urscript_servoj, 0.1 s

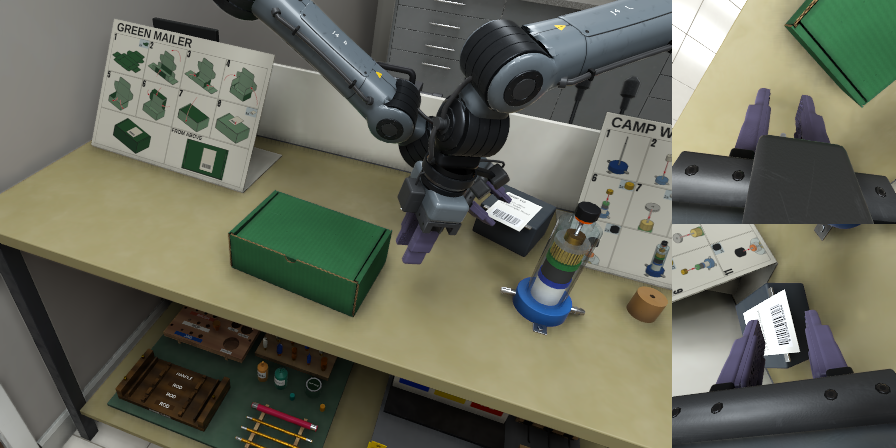R joints 74 1 -126 91 -8 4 -50, 272 211 118, -27 73 -63, 58 -40 -71, 40. L joints 78 24 -97 86 -69 -4 83, 487 69 159, -4 -17 -98, -92 -37 10, 28. Torso joints 590. Base. Camera 1032 44 599, -78 -13 -61, -23 97 8
servoj([1.2838, 0.0179, -2.1938, 1.5866, -0.1343, 0.0757, -0.8735]) # right
rq_move(146) # right
servoj([1.3566, 0.4130, -1.7000, 1.5014, -1.2076, -0.0674, 1.4541]) # left
rq_move(180) # left
set_torso([0.590])
set_base([0.000, 0.000, 0.0000])

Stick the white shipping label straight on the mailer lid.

servoj([1.2674, -0.0224, -2.2037, 1.5269, -0.1114, 0.1393, -0.9422]) # right
servoj([1.3554, 0.4115, -1.7001, 1.4994, -1.2056, -0.0677, 1.4533]) # left
